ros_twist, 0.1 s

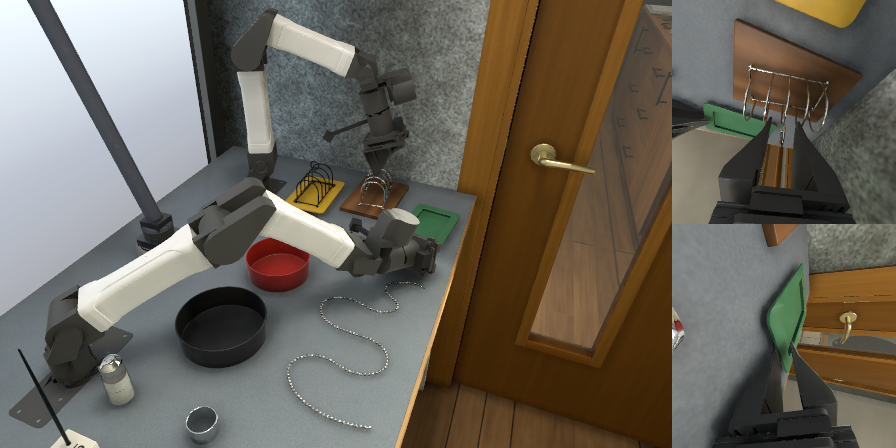R 486 251 796, 38 86 -34, 4 35 93, 17. L 341 402 871, 34 4 -94, -11 99 0, 31. Camera 639 -622 1427, -30 77 -56, 93 37 1

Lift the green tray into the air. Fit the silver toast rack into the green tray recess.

right_twist: {linear: {x: 0.001, y: 0.002, z: -0.007}, angular: {x: -0.01, y: 0.04, z: -0.01}}
right_gripper: {position: 0.002}
left_twist: {linear: {x: 0.000, y: -0.001, z: 0.000}, angular: {x: 0.03, y: 0.00, z: 0.02}}
left_gripper: {position: 0.022}
